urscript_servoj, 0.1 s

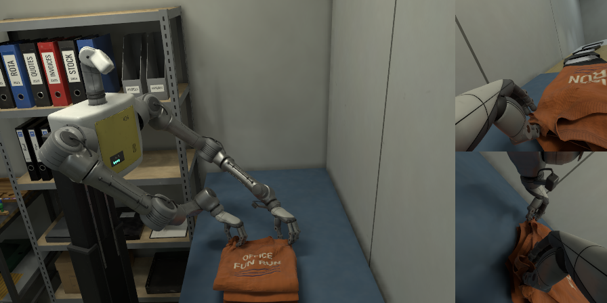R joints 47 -13 -103 61 8 -85 101, 469 206 66, 12 -22 -97, 99 10 10, 19, tips 16 36 134, 24 70 135, 6 73 135, -11 67 131. L joints 24 40 -42 71 90 -16 -25, 675 282 66, 19 -41 -89, -90 28 -32, 28, tips 15 -29 134, 25 -73 135, 7 -73 135, -11 -73 131. Torso joints 937. Base. Camera 1022 -1017 1077, -38 84 -40, 92 39 -7
servoj([0.8139, -0.2235, -1.7925, 1.0679, 0.1338, -1.4754, 1.7574]) # right
rq_move(209) # right
set_thumb([0.016, 0.036, 0.134]) # right
set_index([0.024, 0.070, 0.135]) # right
set_middle([0.006, 0.073, 0.135]) # right
set_ring([-0.011, 0.067, 0.131]) # right
servoj([0.4168, 0.7000, -0.7276, 1.2469, 1.5745, -0.2804, -0.4279]) # left
rq_move(186) # left
set_thumb([0.015, -0.029, 0.134]) # left
set_index([0.025, -0.073, 0.135]) # left
set_middle([0.007, -0.073, 0.135]) # left
set_ring([-0.011, -0.073, 0.131]) # left
set_torso([0.937])
set_base([0.000, 0.000, 0.0000])

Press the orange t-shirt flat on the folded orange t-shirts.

servoj([0.8135, -0.2247, -1.7906, 1.0663, 0.1343, -1.4705, 1.7588]) # right
rq_move(208) # right
servoj([0.4159, 0.7006, -0.7246, 1.2459, 1.5797, -0.2829, -0.4343]) # left
set_thumb([0.015, -0.028, 0.134]) # left
set_base([0.000, 0.000, 0.0002])
